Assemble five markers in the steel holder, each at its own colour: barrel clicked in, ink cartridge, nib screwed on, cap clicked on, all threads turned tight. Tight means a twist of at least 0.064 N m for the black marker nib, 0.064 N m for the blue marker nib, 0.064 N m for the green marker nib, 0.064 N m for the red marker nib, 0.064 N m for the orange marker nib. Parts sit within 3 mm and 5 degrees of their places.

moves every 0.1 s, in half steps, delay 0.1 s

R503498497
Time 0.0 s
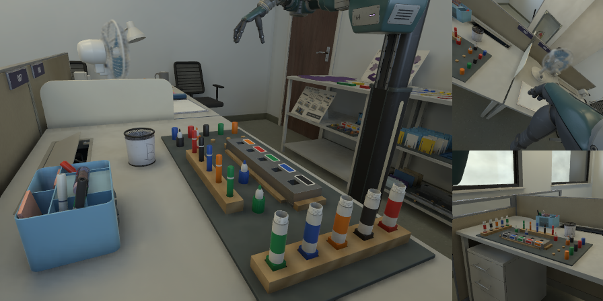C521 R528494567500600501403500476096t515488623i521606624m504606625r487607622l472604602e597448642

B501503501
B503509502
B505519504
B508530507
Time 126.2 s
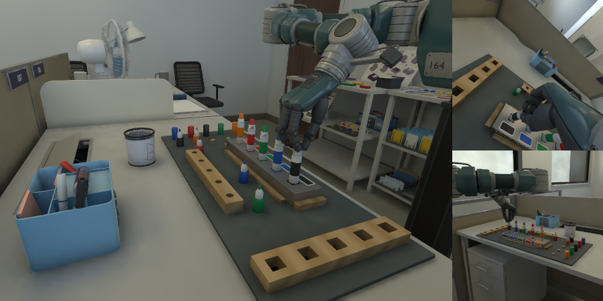C521 R539545376500600500408500461005t516539624i522560623m503559622r490540566l479539559e540485464

Rt500498500i500503500m500503500
Rt500492500i500506501m500507501
Rt499483500i501514502m501515503
Rm502513503
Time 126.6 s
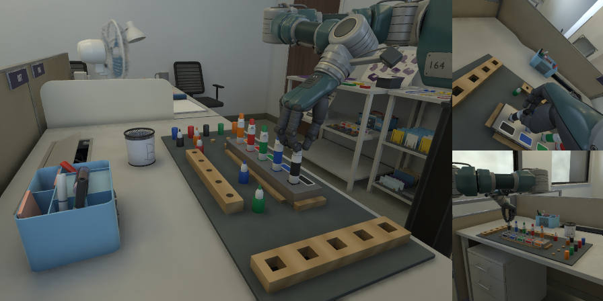C521 R539545376500600500408500461016t516534624i522565624m503565622r490540566l479539559e540485464

Rm502508502
Ri500501501m502501501
Ri500498500m501498500
R503496500m501498500
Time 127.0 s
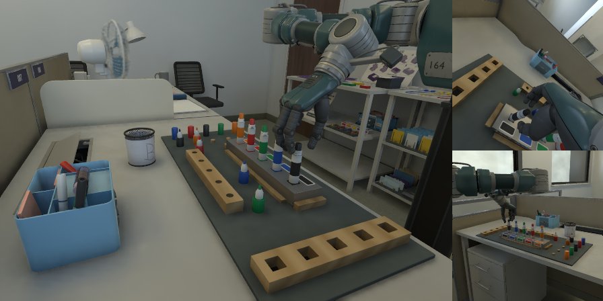C521 R539545376500600500408500461038t515521624i523575625m506575625r490540566l479539559e540485464

R503484500
R500470497500498500500
R489458489500492500500
R473456479500484500500
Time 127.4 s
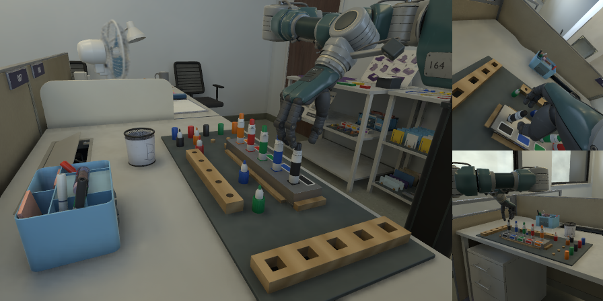C521 R539541375500600500409500459037t515521624i523573625m506573625r490540566l479539559e540483465

R459476470500476500500
R451502464500470500500
R445520462500468500500
R446528460500468500500
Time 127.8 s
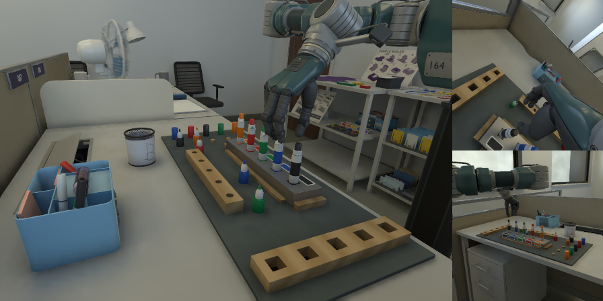C521 R530538369500600500417500444037t515521624i523573625m506573625r490540566l479539559e540481465

R452544463499472501500
R461558469499476501500
R475560480499484501500
R487552490500492500500
